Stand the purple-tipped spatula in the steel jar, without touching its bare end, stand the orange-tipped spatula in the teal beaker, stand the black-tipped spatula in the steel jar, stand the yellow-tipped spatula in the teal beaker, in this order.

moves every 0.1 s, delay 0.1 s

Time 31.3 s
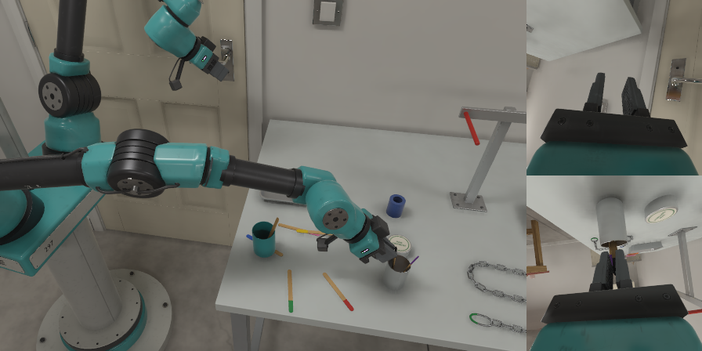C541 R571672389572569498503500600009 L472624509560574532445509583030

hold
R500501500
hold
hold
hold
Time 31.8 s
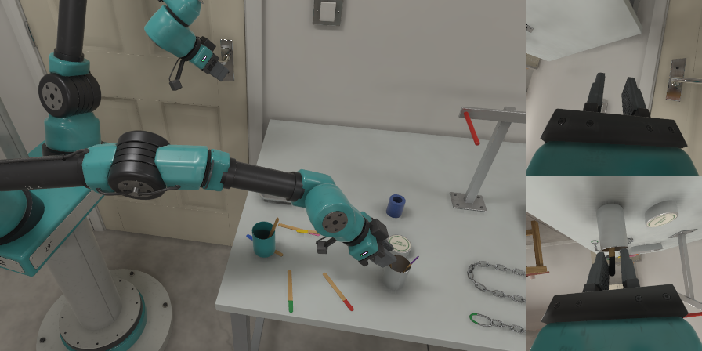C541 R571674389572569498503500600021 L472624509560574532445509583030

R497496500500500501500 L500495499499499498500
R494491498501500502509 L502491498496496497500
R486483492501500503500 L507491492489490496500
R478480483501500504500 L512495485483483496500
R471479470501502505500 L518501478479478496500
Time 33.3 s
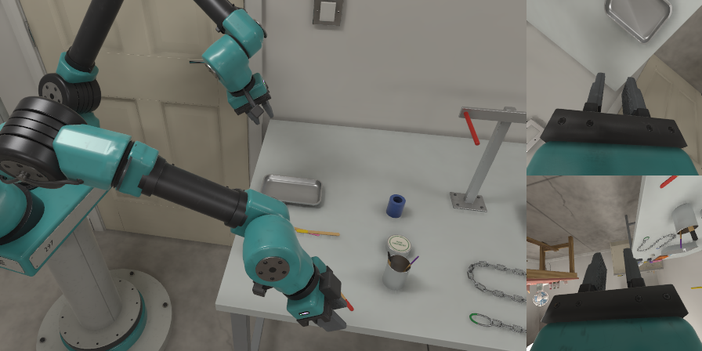C541 R534658341559580491517498599030 L504638472545587519413548488030

R489497483500503501500 L534526462487482499500
R495498493 L533526463488483499500
L532526463488482498500
L533526462487481498500
L532525463486480498500
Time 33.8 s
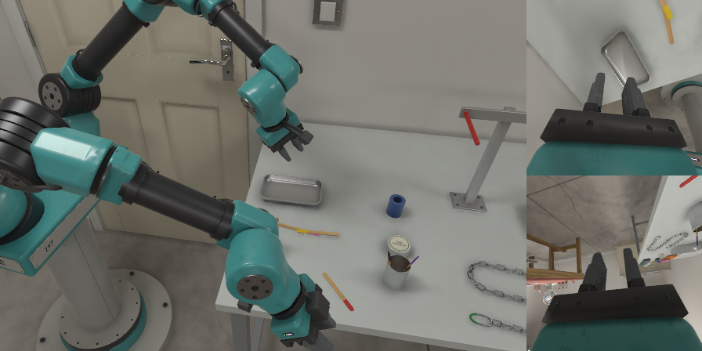C541 R529657333558581489521498598030 L522653452540590513425541448030

L532526464485479499500
L530526466485478499500
L528525469484475499500
L525522471483474499500
L520519477484476500500
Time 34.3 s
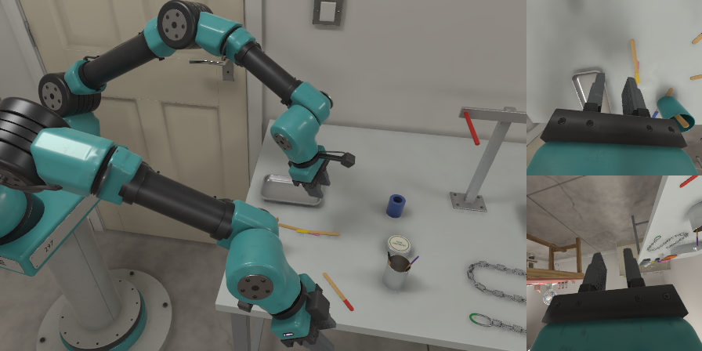C541 R529657333558581489521499598030 L539667433538592504456522413030

L515516483486478501500
L509511491490484501500
L504506495493490501500
L502503498
hold
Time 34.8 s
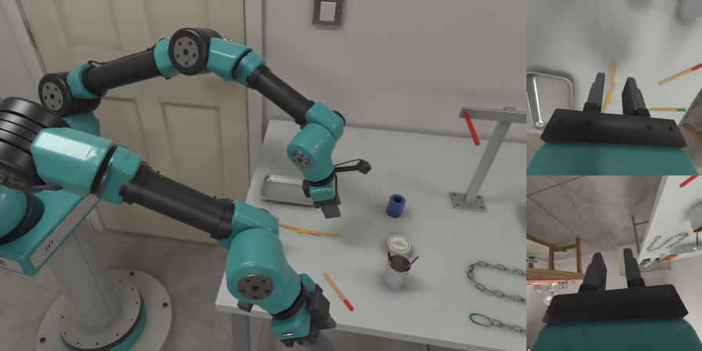C541 R529657333558581489521499598030 L546674425536593497489501401030

hold
hold
L503504500500500500492
L507509500
L510517499
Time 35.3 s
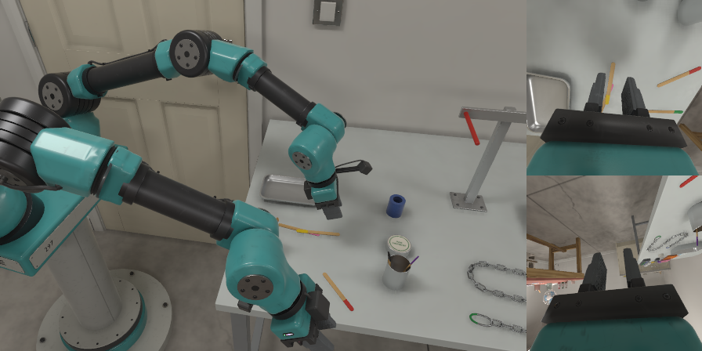C541 R529657333558581489521499598030 L547676425536593496489500401022

L512522498
L512528498
L510529499
L506527500
L503523500500500500500
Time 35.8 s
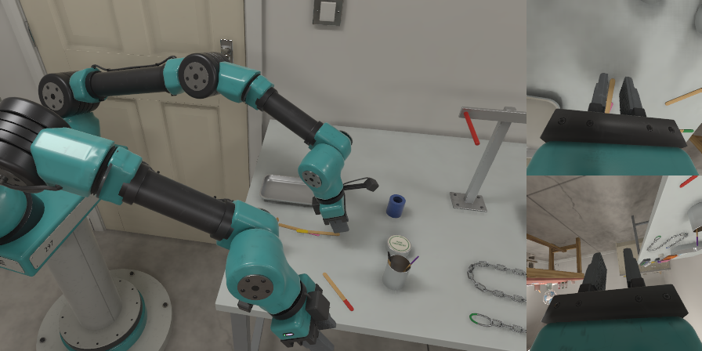C541 R529657333558581489521499598030 L552689424536593496489500401022

L501516500
L500511500
L500504500
hold
L500503500500500500478
hold
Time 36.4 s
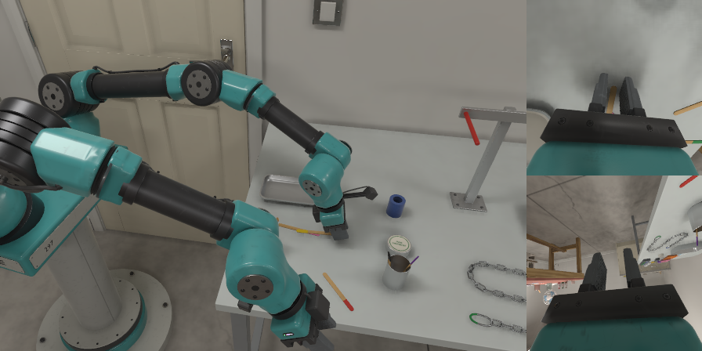C541 R529657333558581489521499598030 L553694424536593496489500401022

hold
hold
hold
hold
L500496500
L499487501
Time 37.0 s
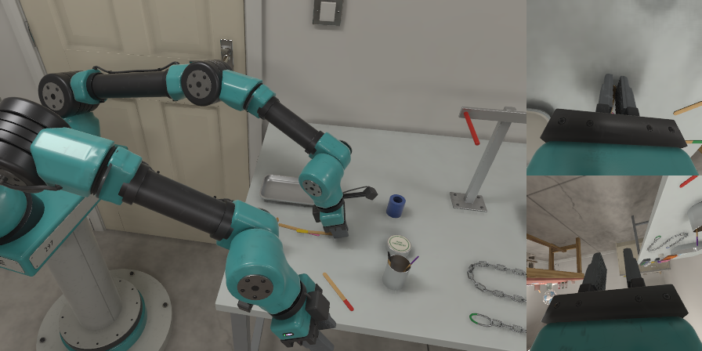C541 R529657333558581489521499598030 L553694424536593496489500401009

L499472500500500498500
L498459499500500496500
L493449497500499491500
L489444497500498485500
L483446495500497481500
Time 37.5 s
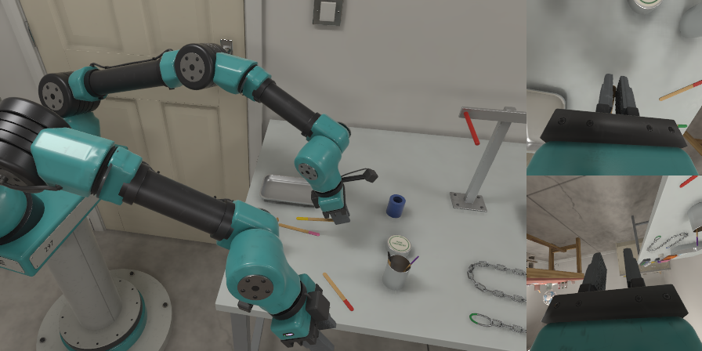C541 R529657333558581489521498598030 L551678424543590496490501401009

L479449494500497479500
L476456492501498479500
L473460492501498479500
L470465491500497479500
L467468491500497478500
